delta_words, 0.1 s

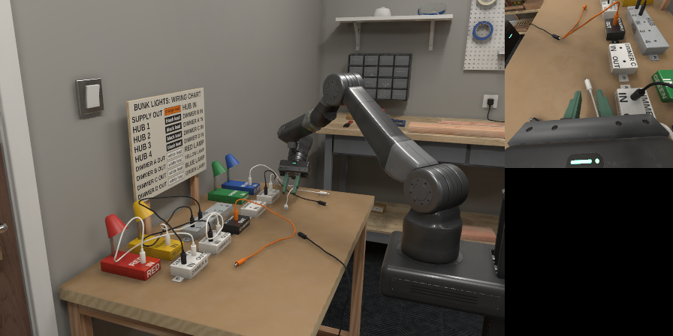R 131 514 1528, -25 66 -71, -94 0 33, 27. Base. Camera 567, 0 27 96, 100 1 0

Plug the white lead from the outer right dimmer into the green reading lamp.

R left 1 down 2 near 4 tipaway 0 B500500500
